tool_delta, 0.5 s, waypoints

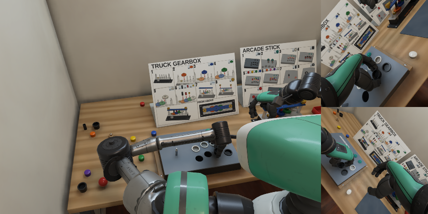R 349 585 645, 0 100 0, -51 0 86, 40, tips 15 19 124, 24 74 125, 6 74 125, -10 40 66, -22 39 59. L 209 724 619, 0 100 0, -17 0 -98, 31, tips 15 -22 124, 24 -69 125, 7 -68 125, -10 -43 56, -22 -42 51. Base. Camera 789, -1 63 78, 100 2 0

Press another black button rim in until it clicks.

R500500500500500500501t500499500i500500500m500500500r500500499l500500500 L500500490504499500504t500500500i500497500m500497500r500502508l500501505 B500500500
